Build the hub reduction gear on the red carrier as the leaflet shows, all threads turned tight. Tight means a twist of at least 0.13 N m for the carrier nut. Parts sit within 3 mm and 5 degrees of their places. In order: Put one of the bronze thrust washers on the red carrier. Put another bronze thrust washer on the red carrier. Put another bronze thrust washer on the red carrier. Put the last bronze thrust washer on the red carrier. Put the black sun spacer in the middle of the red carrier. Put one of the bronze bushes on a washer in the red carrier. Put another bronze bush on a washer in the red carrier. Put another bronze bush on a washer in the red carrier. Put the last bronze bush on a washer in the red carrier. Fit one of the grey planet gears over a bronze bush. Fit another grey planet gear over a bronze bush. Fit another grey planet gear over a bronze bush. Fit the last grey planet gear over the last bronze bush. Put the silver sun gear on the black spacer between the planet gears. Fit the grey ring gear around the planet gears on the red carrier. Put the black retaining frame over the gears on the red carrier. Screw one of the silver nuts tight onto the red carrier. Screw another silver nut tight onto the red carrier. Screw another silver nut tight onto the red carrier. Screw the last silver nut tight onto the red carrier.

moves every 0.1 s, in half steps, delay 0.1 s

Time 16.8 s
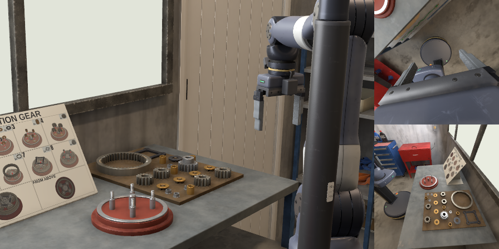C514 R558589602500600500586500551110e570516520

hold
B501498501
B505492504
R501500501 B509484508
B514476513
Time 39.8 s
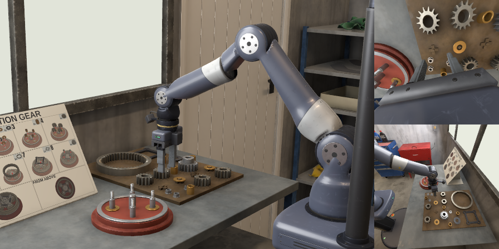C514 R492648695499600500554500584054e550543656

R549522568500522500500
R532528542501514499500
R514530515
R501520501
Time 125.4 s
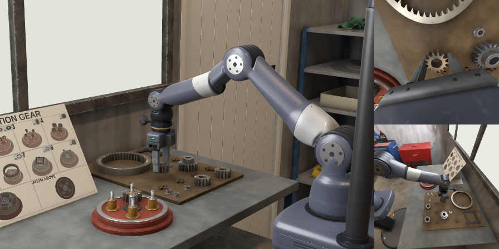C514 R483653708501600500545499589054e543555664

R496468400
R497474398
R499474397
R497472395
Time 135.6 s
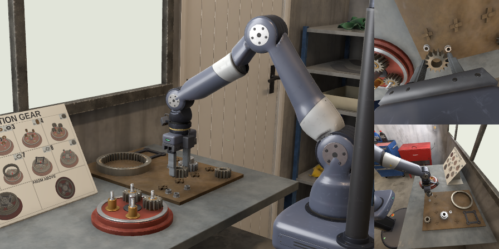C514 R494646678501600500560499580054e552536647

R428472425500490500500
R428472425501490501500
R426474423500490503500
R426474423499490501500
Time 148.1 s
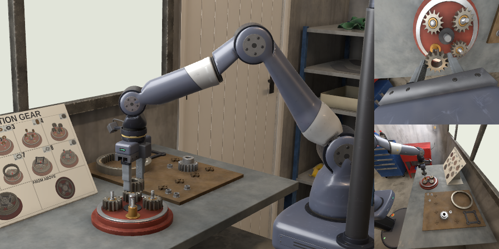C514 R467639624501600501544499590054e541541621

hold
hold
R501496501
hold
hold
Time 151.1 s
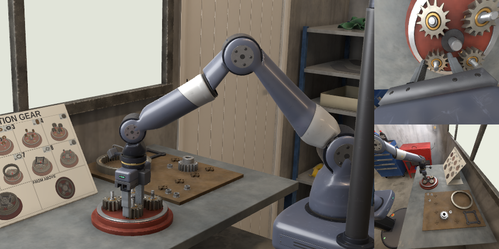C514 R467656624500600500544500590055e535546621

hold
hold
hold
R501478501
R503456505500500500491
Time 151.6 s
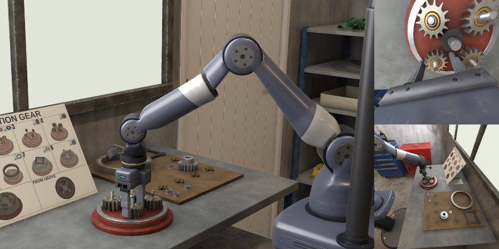C514 R468655624500600501544500590063e536546621

R510436525
R518430549
R527450572
R532478590
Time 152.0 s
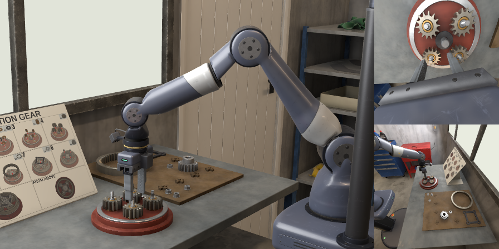C514 R470642631499600501544500590054e543539626

R534494597500502497500
R534500600
R537502600500502500500
R537500600
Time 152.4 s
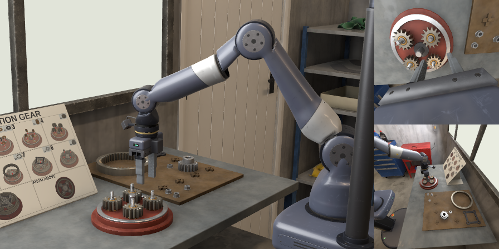C514 R477641652501600500545500589054e546538636

R535498601501502501500
R534500600
R535500599501502499500
R537500597
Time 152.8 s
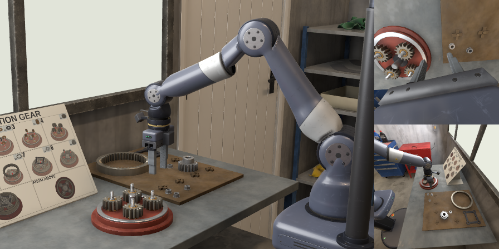C514 R484642674500600500546500589054e549538646

R537502600500502500500
R535502599
R534500597500502500500
R535500599
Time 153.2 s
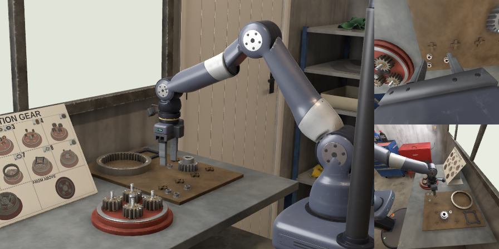C514 R492642696501600500547500588054e551542656

R535500599503502500500
R535500596503504500500
R535500596
R537502597500502500500
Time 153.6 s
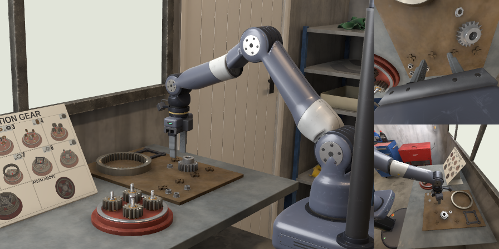C514 R499642717501600500549499587054e554547667

R534506594
R530510583
R520520550
R508526518
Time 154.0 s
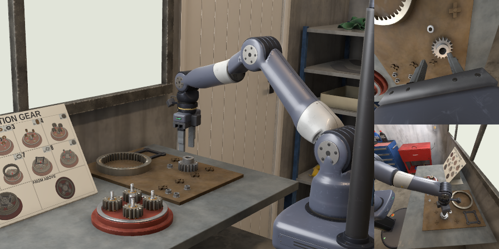C514 R505644737501600500550500587054e555555677

R501518501
hold
hold
hold
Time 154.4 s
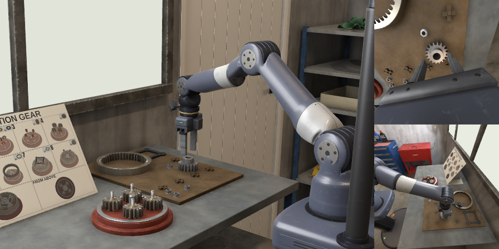C514 R506648738501600500550500587054e555556678

hold
hold
hold
R500498497
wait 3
R503512500500502500500
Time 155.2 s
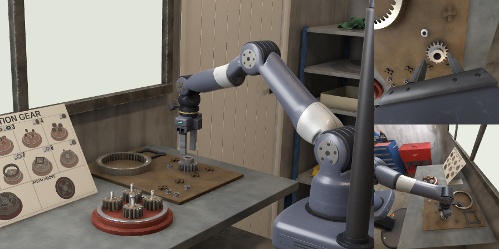C514 R505648737501600500550499587054e555556678

R503524500
R503532500
R501530499
R501524499
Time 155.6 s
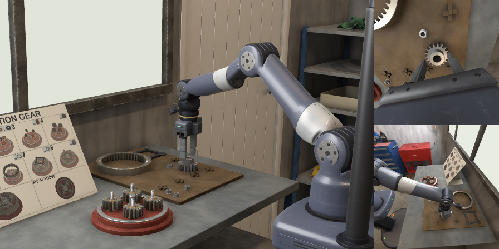C514 R506653737501600500551499586054e553559679

R501514499
R501506499
hold
hold
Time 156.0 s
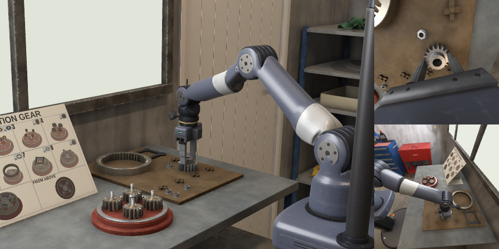C514 R505656737501600500551499586054e553560679

R501498501499500501460
R501498501499500501460
R501498499500502500460
R501498499500502500461
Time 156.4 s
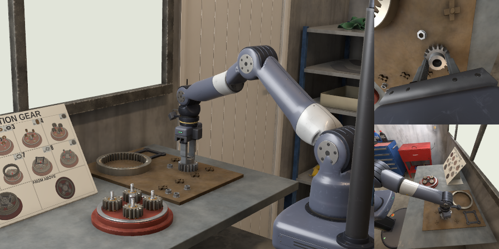C514 R505656738500600500551500586039e553560680

hold
R501498499
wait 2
R500480497
R498462490500498500500
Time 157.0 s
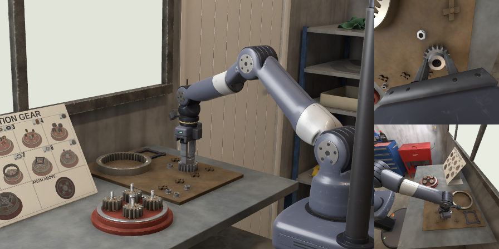C514 R506656737501600499551500586039e553560679

R487450467
R478448437501496501500
R468458415501496501500
R465470407500494500500
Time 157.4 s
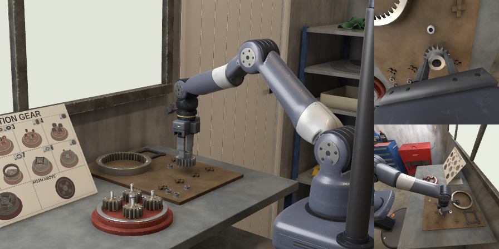C514 R502647728500600500549500587039e553550671

R464478406500494500500
R462478404500494500500
R464478406
R464478406500496500500
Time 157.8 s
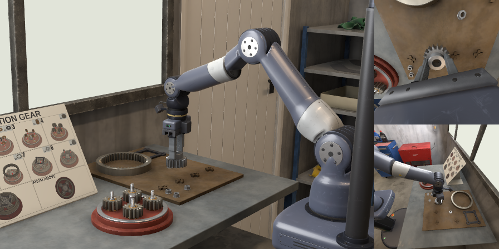C514 R493643707500600500546499589039e551544659

R465476404500494500500
R466476406500494500500
R465478407499494501500
R464478406499494501500
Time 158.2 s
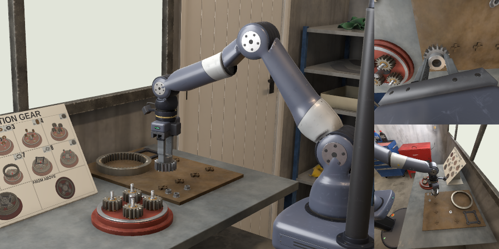C514 R485639686500600501542499591039e549540648

R465478407500494500500
R465478404500494500500
R465478404500494500500
R465476404
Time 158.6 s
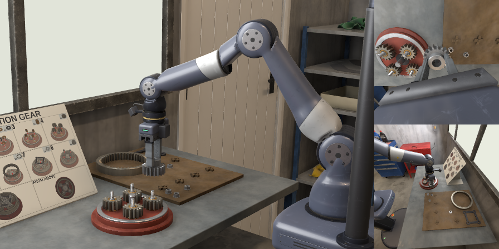C514 R477636665500600501538499593039e547538638

R465476404499496501500
R465480410499494501500
R470496417500494500500
R475514429500496500500
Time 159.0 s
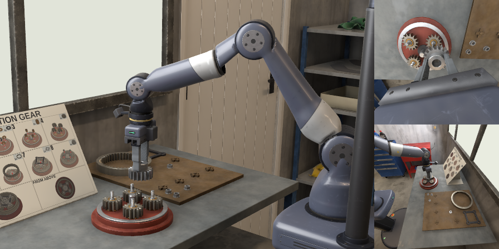C514 R469633645500600501534499594039e543539630

R486526458
R496526486
R504514501
hold
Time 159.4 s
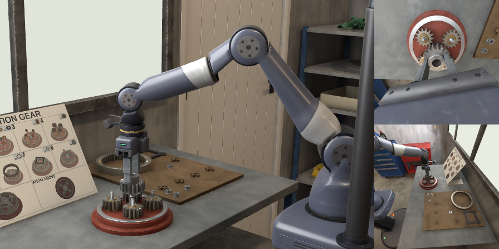C514 R466639637500600501533499594039e540542627

hold
hold
R501494501
hold
hold
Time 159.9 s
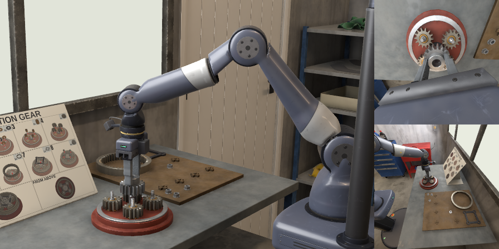C514 R466639637500600501533499594039e540542627

hold
hold
hold
R504494501
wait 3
R504506501500498500500
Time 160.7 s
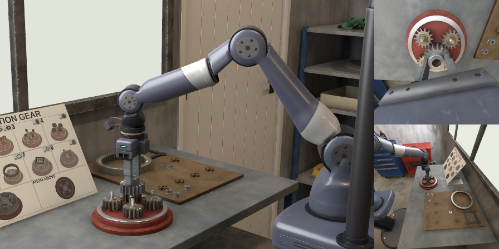C514 R466639637500600501533499594039e540542628

R506518500
R504526501499498501500
R503528500
R504528501
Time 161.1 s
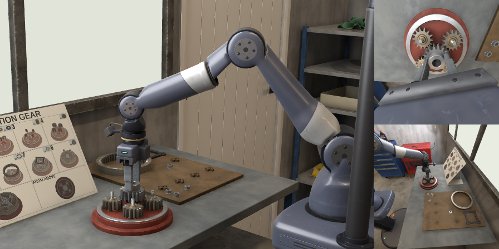C514 R466645637499600500532500595039e538544628

R504528501501500499500
R504518501
R504512501
hold
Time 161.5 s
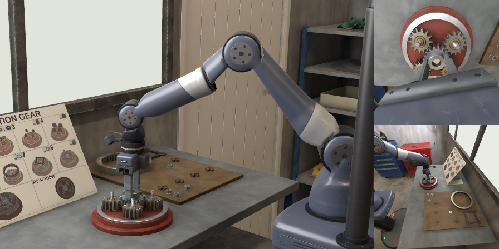C514 R466650637500600500532500595039e536546628

hold
hold
R504500501500500500510
hold
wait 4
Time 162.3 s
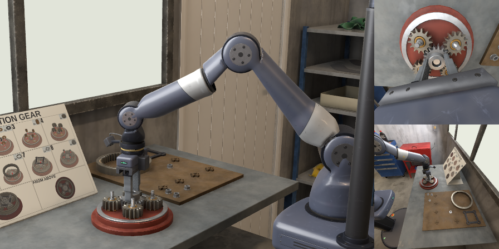C514 R466651637500600500532500595041e536546628

hold
hold
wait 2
R504478501
R507456504499496499485
